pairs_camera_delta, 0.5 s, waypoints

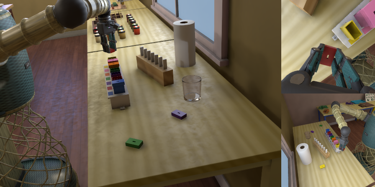R -169 -248 1588, 11 89 45, -76 37 -54, 30. Camera 604, -11 -89 -45

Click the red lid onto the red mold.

position x=+20 y=+11 z=-159 rotation rx=-2.8 ry=-21.5 rz=-10.9 grip=-10
